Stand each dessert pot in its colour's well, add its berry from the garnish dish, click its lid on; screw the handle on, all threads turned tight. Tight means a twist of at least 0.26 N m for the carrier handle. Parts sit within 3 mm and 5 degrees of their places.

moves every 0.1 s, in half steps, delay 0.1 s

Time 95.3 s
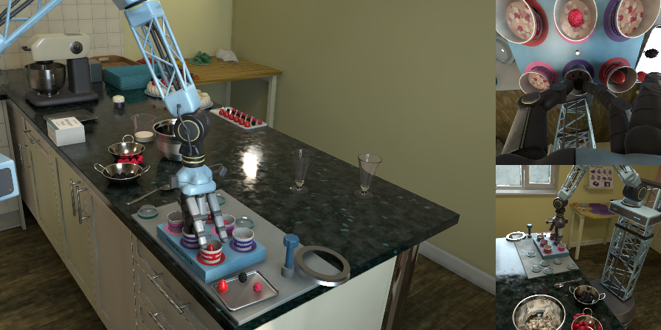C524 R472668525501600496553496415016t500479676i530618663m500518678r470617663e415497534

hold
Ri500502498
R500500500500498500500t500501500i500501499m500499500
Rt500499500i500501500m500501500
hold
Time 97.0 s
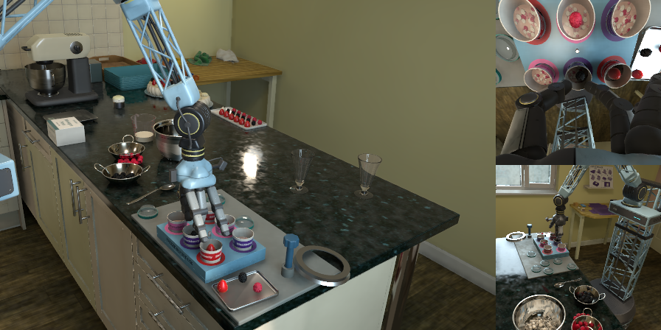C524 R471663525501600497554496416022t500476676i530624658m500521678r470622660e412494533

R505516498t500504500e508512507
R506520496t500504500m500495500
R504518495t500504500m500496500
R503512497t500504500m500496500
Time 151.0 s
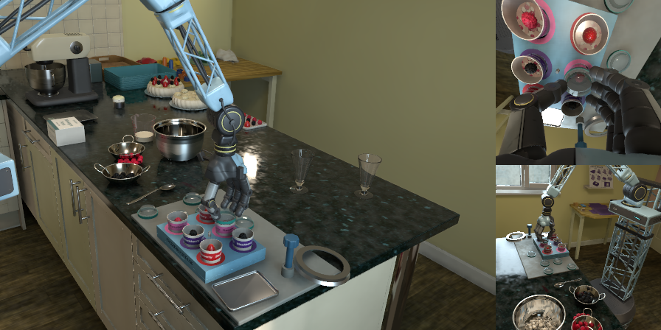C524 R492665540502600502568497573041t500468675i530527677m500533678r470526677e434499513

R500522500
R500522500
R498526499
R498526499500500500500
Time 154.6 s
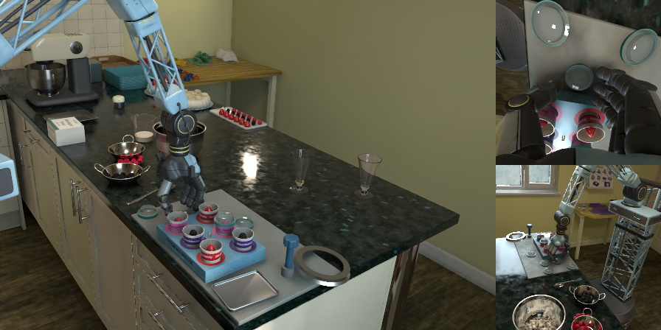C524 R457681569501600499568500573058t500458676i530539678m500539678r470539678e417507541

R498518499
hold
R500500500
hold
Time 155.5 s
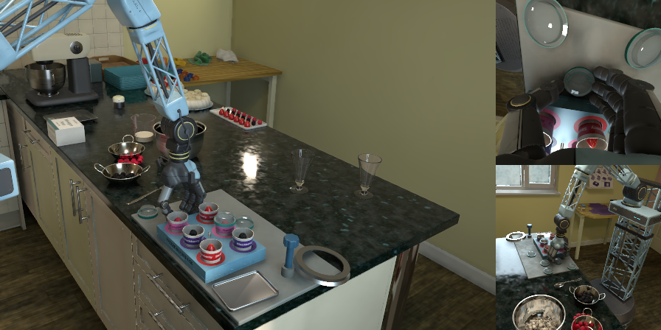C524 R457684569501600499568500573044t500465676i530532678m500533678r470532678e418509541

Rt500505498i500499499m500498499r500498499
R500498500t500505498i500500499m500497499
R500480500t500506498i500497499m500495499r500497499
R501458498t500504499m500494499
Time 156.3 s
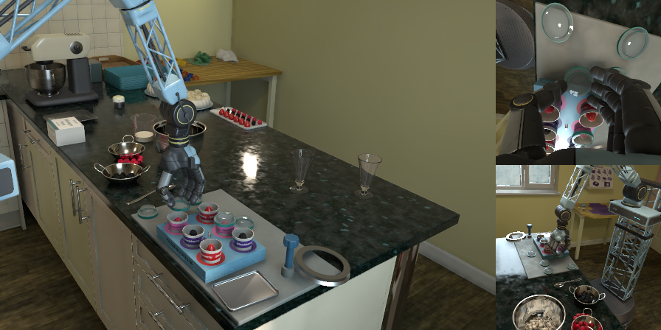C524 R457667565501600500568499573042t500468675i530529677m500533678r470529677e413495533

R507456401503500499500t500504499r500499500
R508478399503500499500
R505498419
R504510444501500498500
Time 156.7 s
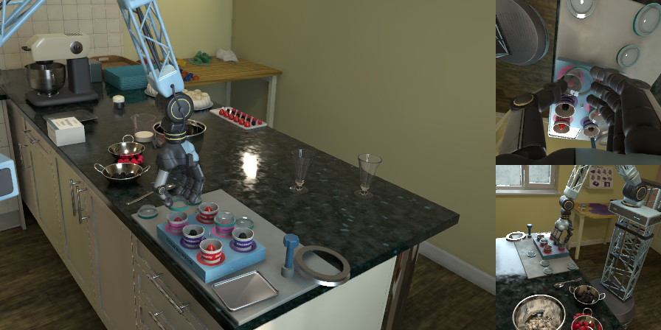C524 R458661545502600502568497573041t500468675i530529677m500533678r470528677e416486519

R502510475
R499504491
hold
hold
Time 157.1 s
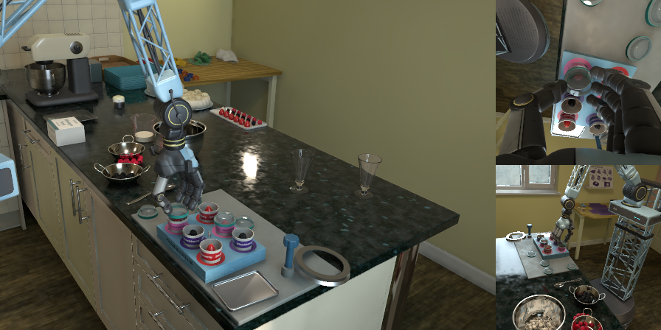C524 R458662542503600502568496573042t500468675i530529677m500533678r470528677e418486517

R500510500
R498520499
R498522499
R498520499
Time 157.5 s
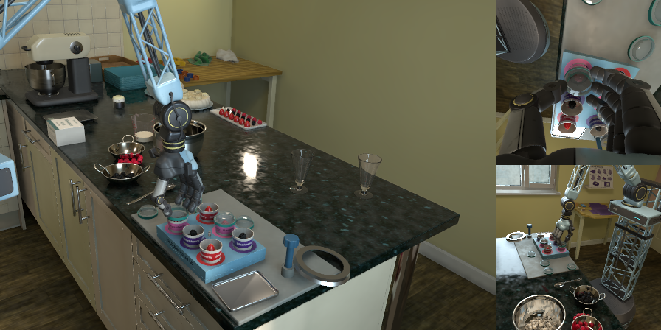C524 R458665542503600502568496573042t500468675i530529677m500533678r470528677e419488518

R498520499
R500522500
R500524500
R499528497
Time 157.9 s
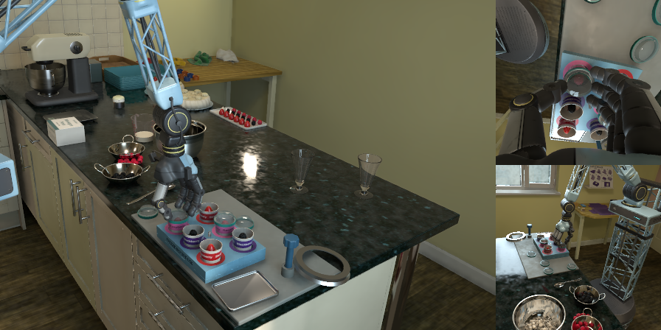C524 R458667542504600503568495573042t500468675i530529677m500533677r470528677e421490519

R499528497
hold
hold
R498512499t500502500m500497501
R498498499t500501500m500500501
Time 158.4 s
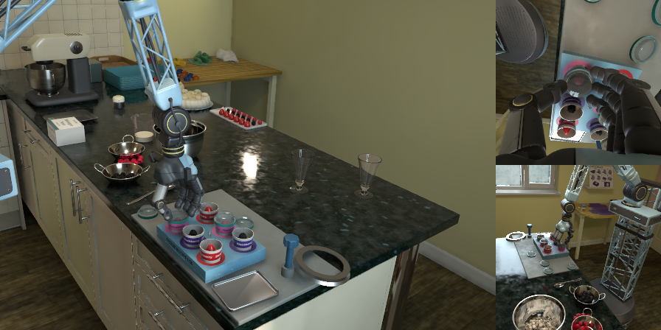C524 R458667542504600503568495573042t500468674i530529677m500534677r470528677e421490519

R498496499t500499500i500501500m500501500r500501500
hold
Rt500498500i500502500m500501499r500502500
Ri500502500r500502500
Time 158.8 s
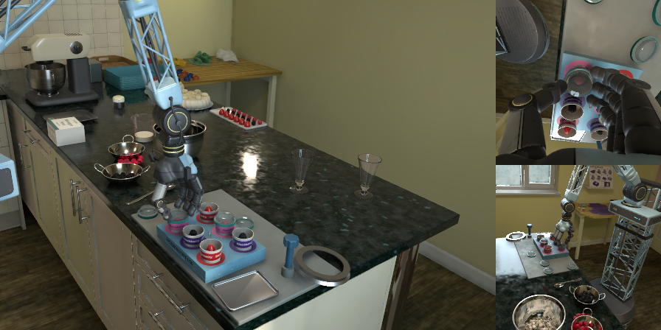C524 R458667542503600502568496573045t500467675i530529677m500536677r470529677e420489519

Rt500495500i500506500m500505500r500506500
R501496498t500494501i500508501m500506501r500509501
R501482498t500494501i500508501
R497466503t500495501r500506501
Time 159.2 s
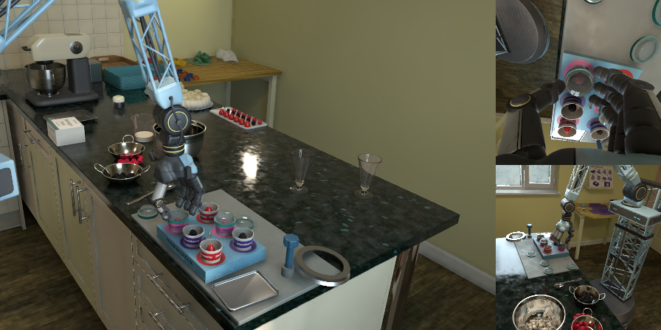C524 R458666542503600502568496573055t500462675i530537678m500541677r470536678e420488518

R478468528499500502500m500500501r500503500
R453482556m500499501
R440508576497500501500m500498500
R434526581497500501500m500498500
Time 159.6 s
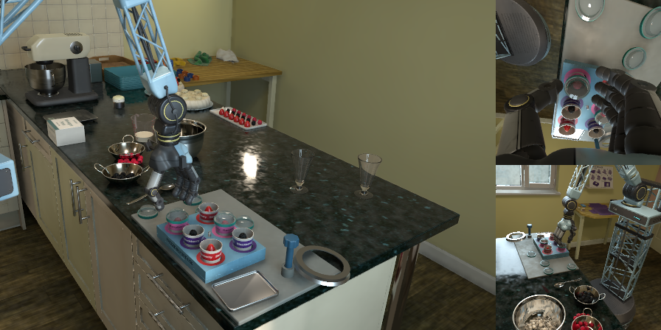C524 R450662551502600502568497573058t500459676i530539678m500541678r470539678e412486524

R433538578497500501500
R435542577497500501500
R437546578
R440548570499500502500
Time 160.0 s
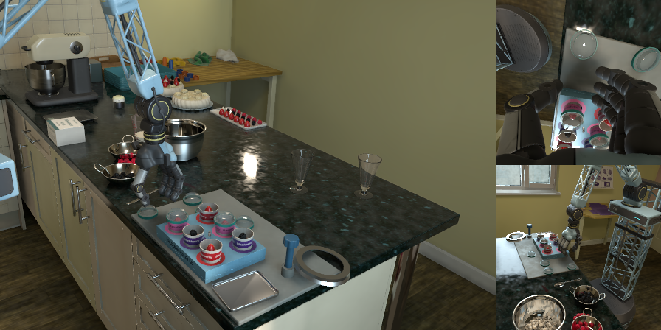C524 R437670567501600500568499573057t500459676i530539678m500539678r470539678e404493539

R454542552499500502500
R472532533
R486518516
hold
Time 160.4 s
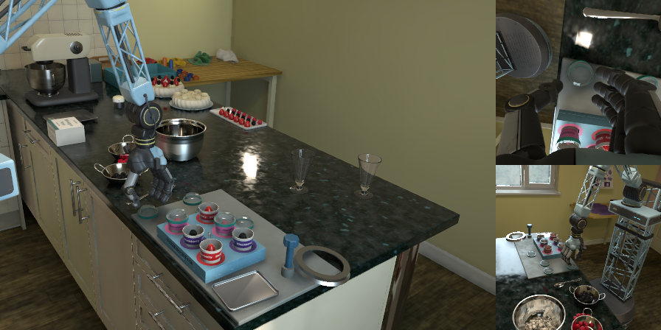C524 R430677575501600499568500573057t500459676i530539678m500539678r470539678e400500547

hold
hold
R501514503
R501528504
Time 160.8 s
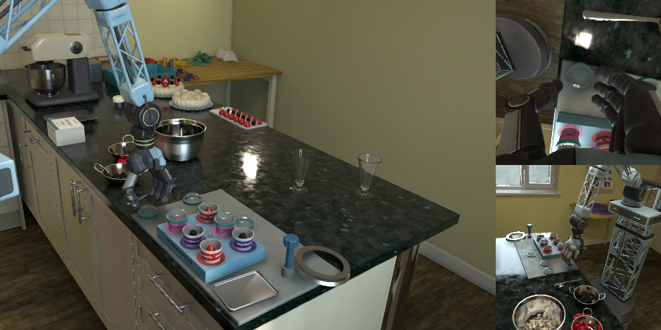C524 R430678576501600499568500573057t500459676i530539678m500539678r470539678e401500547

R501536503
R502530501
R501518498
hold
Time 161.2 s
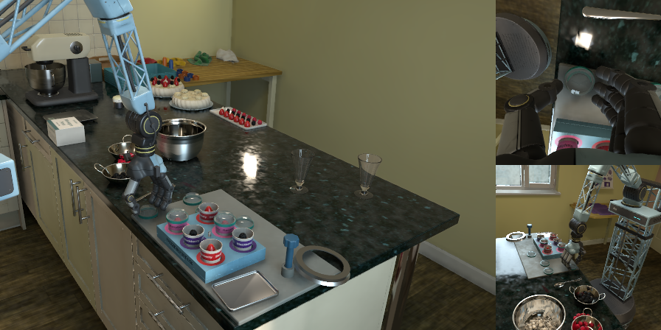C524 R430684576500600499568500573057t500459676i530539678m500539678r470539678e403505550

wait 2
Rt500503500i500496500m500497500r500497500
R500500500t500507500i500493500m500493500r500493500
Rt500510500i500490500m500490500r500490500
Rt500501500i500499500m500499500r500499500
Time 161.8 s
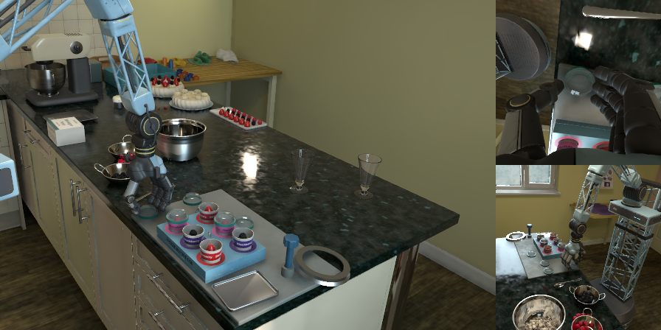C524 R430684576501600499568500573046t500464676i530533678m500534678r470534678e403505550

Rt500504500i500498500m500498500r500498500
Rt500505499i500498499m500497499r500499499
R500488500t500507498i500496499r500496499
R501468498m500495499
R508442488t500504499i500498500
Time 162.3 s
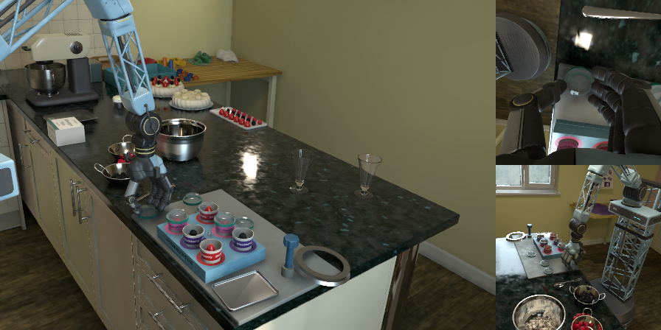C524 R430683576501600499568500573043t500467675i530530677m500534678r470531677e402503549

R522422472m500494499
R540416451
R555424434500500500500i500499500
R563438422r500499500
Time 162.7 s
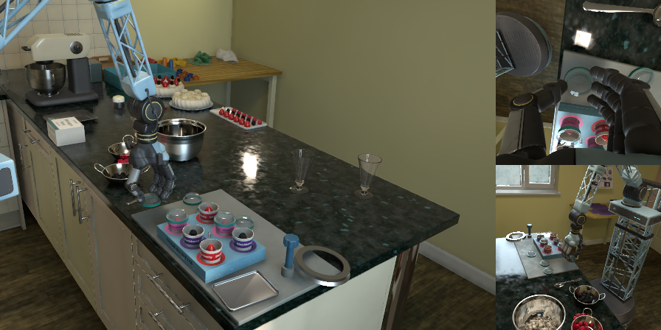C524 R436667569501600500568500573042t500468675i530528677m500533678r470530677e402490537

R567450417500500500500
R571460412502500501500
R573468411503500499500e536474432
R574478409e536484438
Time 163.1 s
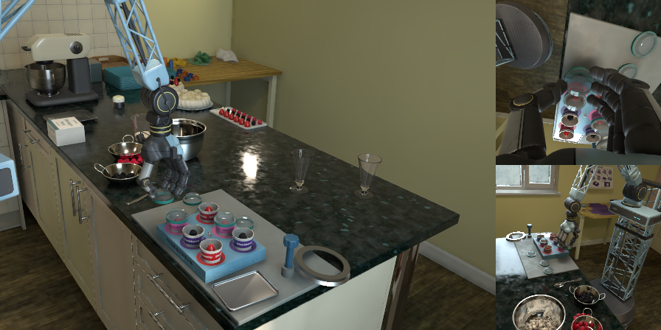C524 R450657552501600501568498573042t500468675i530528677m500533678r470529677e410483521

R573486411e541490438
R573500411501500498500t500504500m500494499
R573514411
R559528427i500499500
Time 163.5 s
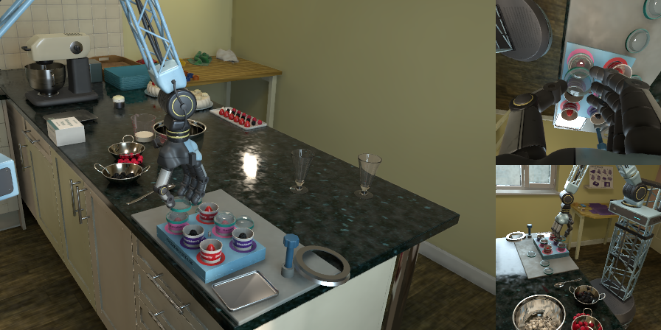C524 R465656533502600502568497573042t500468675i530528677m500533678r470529677e420482508

R537538456r500499500
R515534480501500498500t500504499m500493499
Ri500499500
hold
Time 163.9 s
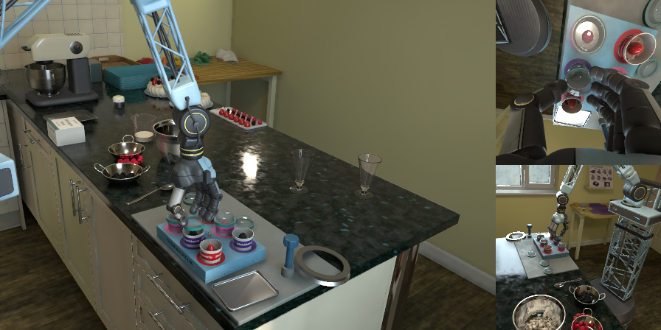C524 R472662525503600502568496573042t500468676i530527677m500533679r470528677e427487504

hold
hold
R500510500
R498518499
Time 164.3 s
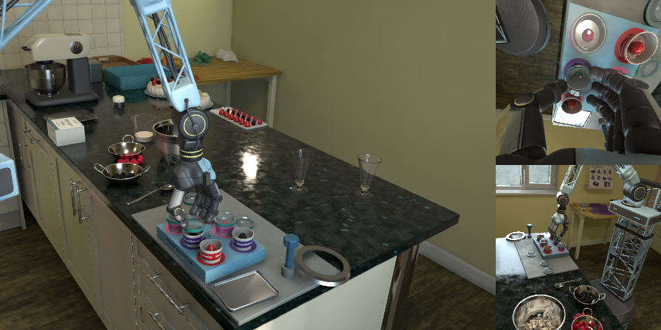C524 R472662525503600502568496573042t500468676i530526677m500534679r470528677e427487505

R498522499
R500520500
R500520500
R498522499
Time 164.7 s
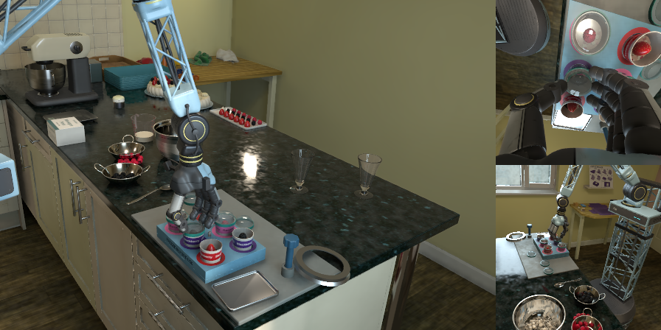C524 R471667524503600502568496573042t500468676i530526677m500534679r470528677e430490506

R498524499
R498528499t500505499m500493499r500499500
hold
hold
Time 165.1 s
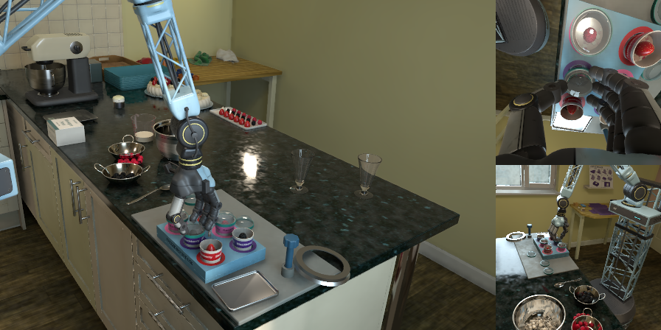C524 R471668524504600503568496573043t500469674i530526677m500535678r470528677e430491506

R500526500
hold
R500524500
R500512500t500501501i500503500m500495500r500503501
R500498500t500494501i500509501m500500501r500508501
R500496500t500490501i500512501m500504500r500512501
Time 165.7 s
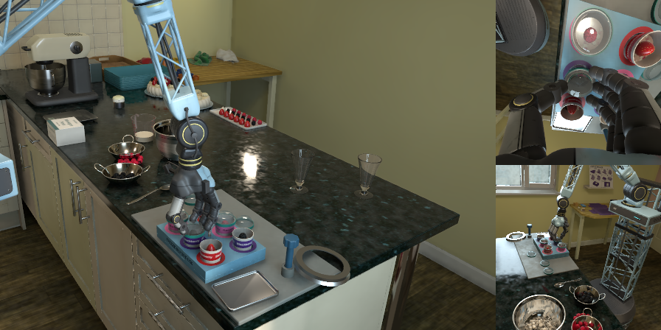C524 R471667524503600503568496573043t500469675i530528677m500535678r470528677e430490506

Rt500489501i500510501m500505500
Ri500506500
Rt500496501m500502500
Rt500499500
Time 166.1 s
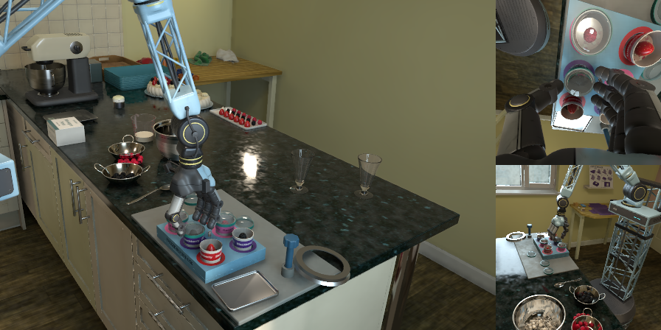C524 R471667524503600502568496573057t500459676i530538678m500539678r470539678e430490506

R500498500
R500482500
R498462506
R496448530
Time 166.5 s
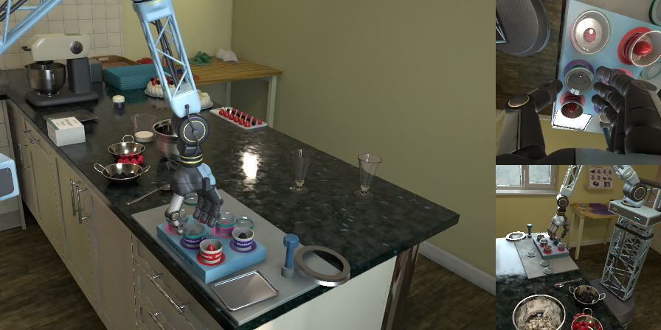C524 R471664525503600502568496573058t500459676i530539678m500540678r470539678e427488505

R492450559
R491472588497500501500
R487496604
R487514610497500501500
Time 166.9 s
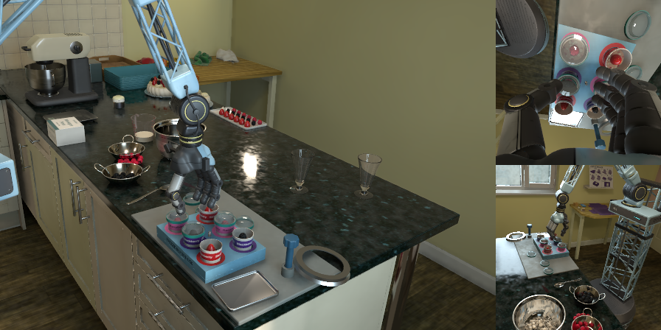C524 R469657540502600502568497573058t500459676i530539678m500540678r470539678e420486514

R487520610
R488526608499500502500
R486528607
R489532606
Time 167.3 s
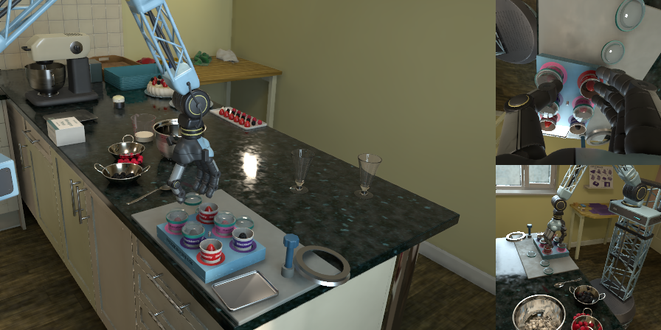C524 R467662563501600500568499573058t500459676i530539678m500540678r470539678e416494529

R487534605500500500500
R487536604
R487538604500500500500
R491540600500500500500
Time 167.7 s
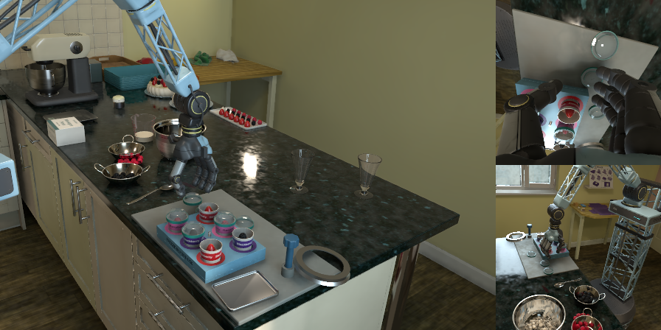C524 R464669584501600500568500573058t500459676i530539678m500540678r470539678e413505542

R489540593
R491536573500500500500
R494528549
R499516521
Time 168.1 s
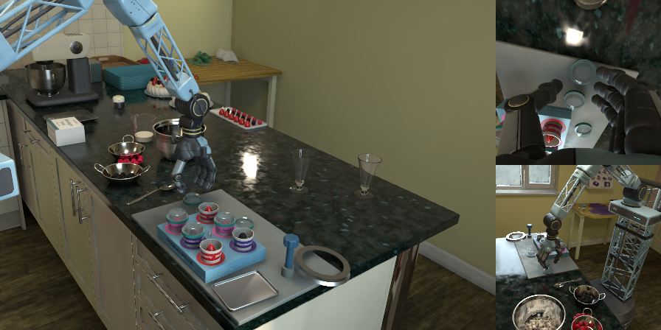C524 R463677600500600499568501573058t500459676i530539678m500540678r470539678e411516552

hold
R500500500
hold
R500502500
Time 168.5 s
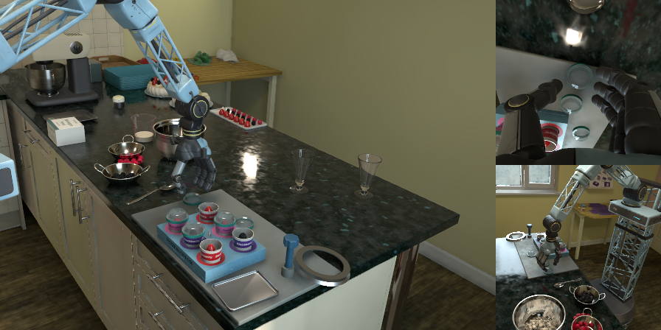C524 R463677601500600499568500573058t500459676i530539678m500540678r470539678e411517552

R502514501
R504526501
R502534501
R500530500
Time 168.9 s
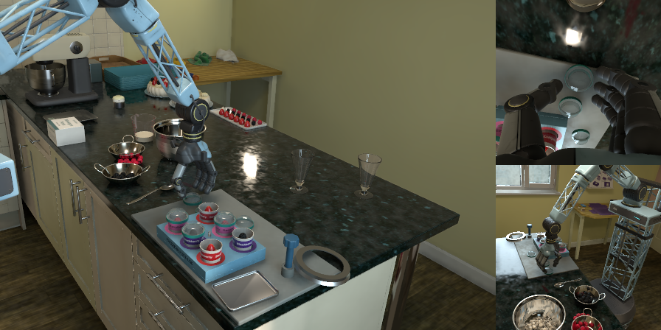C524 R463682601500600499568500573058t500459676i530539678m500540678r470539678e412520553

R499518497
hold
hold
hold
R500500500t500502500i500498500m500498500r500498500
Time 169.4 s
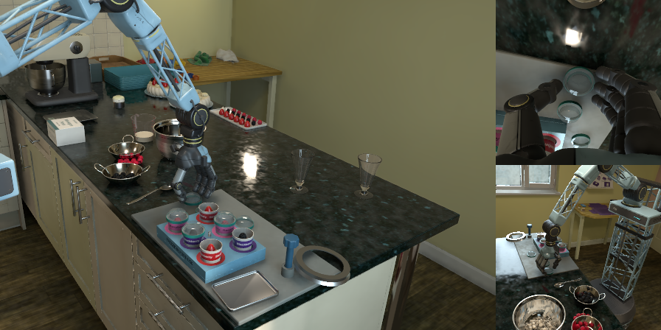C524 R463684601500600499568500573057t500459676i530539678m500539678r470539678e413522554

Rt500505500i500495500m500495500r500495500
Rt500508500i500491500m500491500r500491500
Rt500511500i500489500m500489500r500489500
Rt500503500i500499500m500499500r500499500
Rt500505499i500499499m500498499r500499499
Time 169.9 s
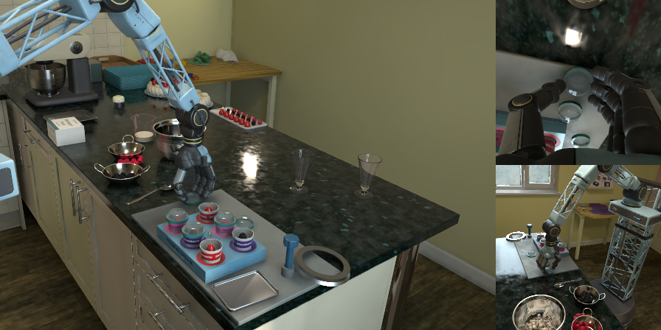C524 R463684601500600499568500573043t500466676i530530678m500533679r470530678e413522554

R500496500i500500499m500497498r500500499
R501480498t500506499i500497500m500494499r500497500
R503460492i500497500
R511440468r500498500
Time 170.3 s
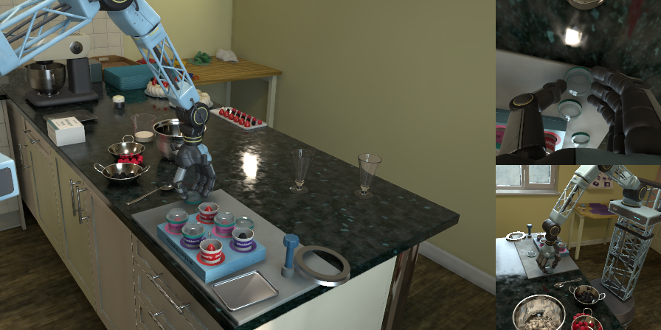C524 R463680601500600499568500573042t500468676i530529678m500533678r470529678e412518552

R523430440i500498500m500493499r500498500
R533432416503500499500t500504499m500492499
R537444405r500498500
R537454399t500505499i500499500
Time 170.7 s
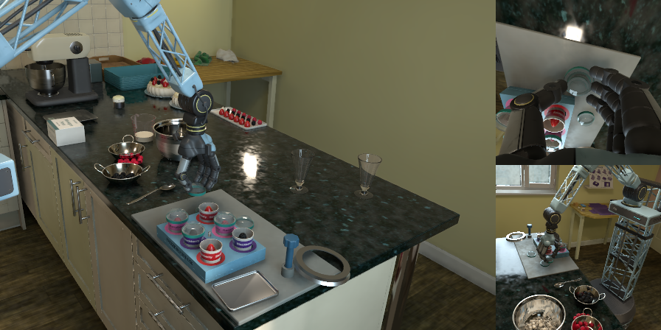C524 R469667585502600501568498573041t500468676i530527678m500533679r470527678e415505541

R539460399500500500500
R540470397501500498500
R539480401
R529498421500500500500
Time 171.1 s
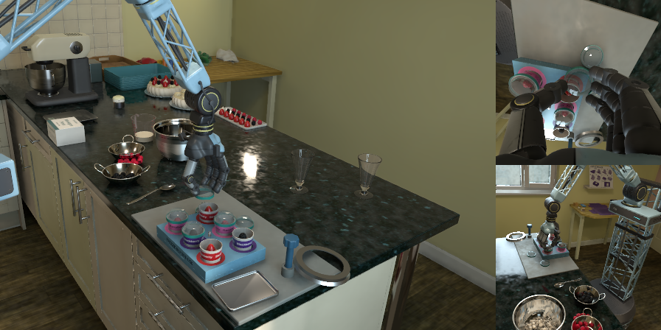C524 R477661565503600502568497573040t500469676i530527678m500533679r470526678e420496527

R520510450i500499500m500492498r500499500
R508512477500500500500
hold
hold
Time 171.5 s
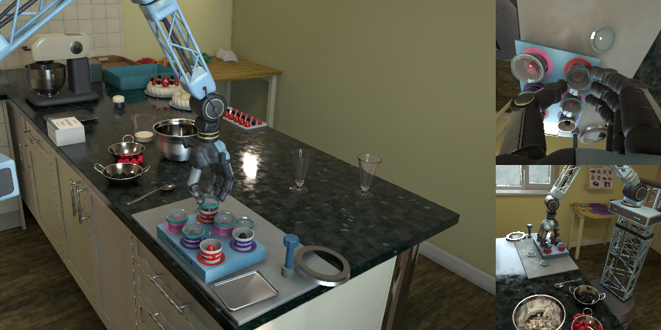C524 R479662558503600502568497573041t500469676i530526678m500533679r470526678e423496523

R501500498
hold
hold
R500508500
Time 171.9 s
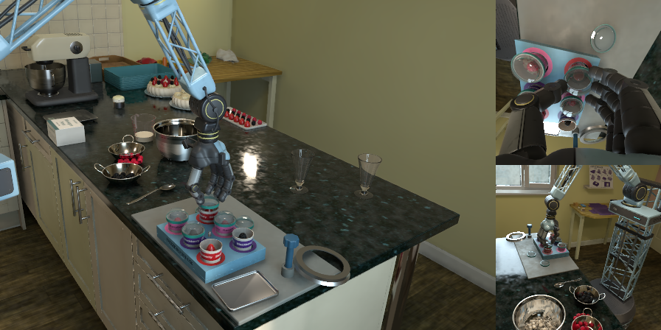C524 R479662558503600502568497573041t500469676i530526678m500533679r470526678e423496523

R500518500
R500522500
R500520500
R500518500
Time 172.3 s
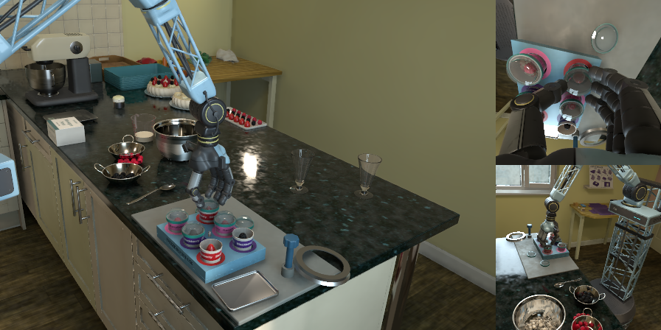C524 R480666558503600502568497573041t500468676i530526678m500533679r470526678e425499524

R498522499
R498524499
R498530499t500507499m500493500
R498530499
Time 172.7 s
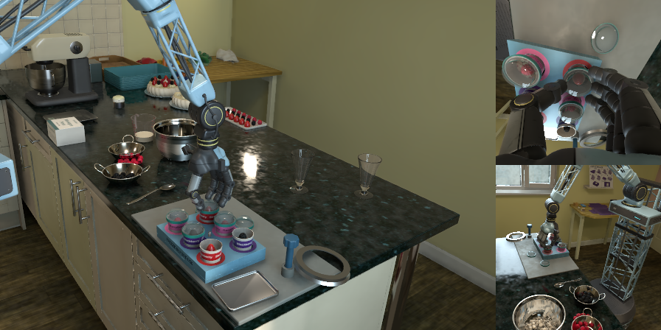C524 R480667558504600503568495573041t500468675i530526678m500533677r470526678e426499525

hold
hold
R498512499t500503500m500496500
R498498499t500499500m500499500
R500498500i500501500m500500499r500501500
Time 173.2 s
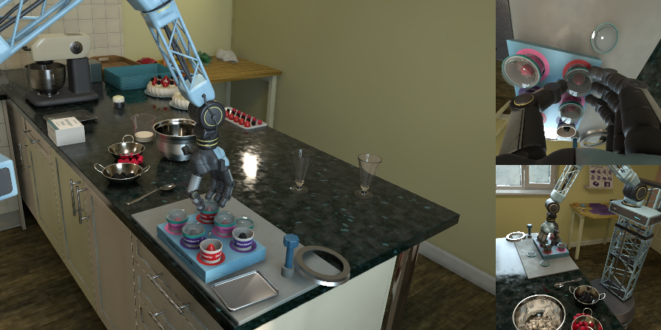C524 R480667558503600503568496573042t500469676i530526678m500534678r470526678e425499524

R498498499t500499500m500501500
Rt500499500i500502500m500501500r500502500
R500498500t500499500i500502500m500501500r500502500
Rt500494500i500506500m500505500r500506500
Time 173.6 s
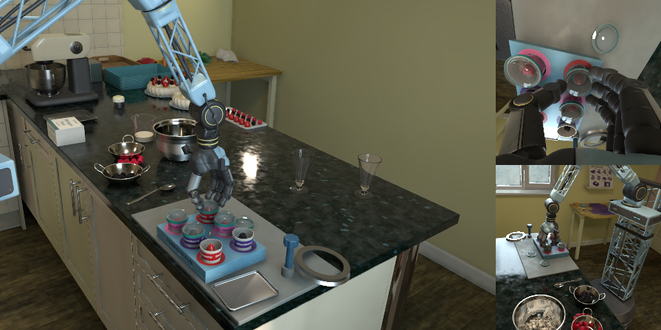C524 R479667558503600502568497573045t500467676i530527678m500535678r470527678e425499525

R500496500t500492500i500511500m500508500r500512500
R500482500i500510500m500506500e489488500
R499468504i500507500m500503500e481480500
R494468530m500499500
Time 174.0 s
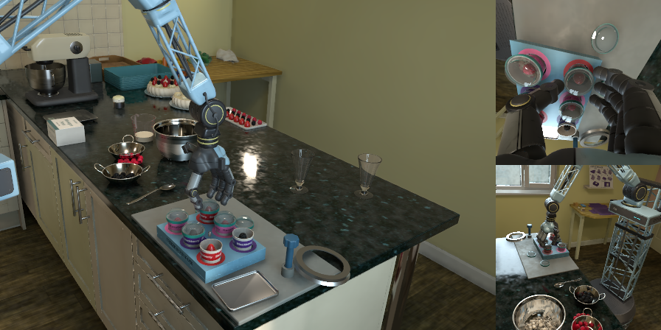C524 R480664558503600502568497573058t500460676i530537678m500542678r470537678e423497525

R490480560497500501500
R486510584497500503500m500498500
R486538588497500503500
R487560580
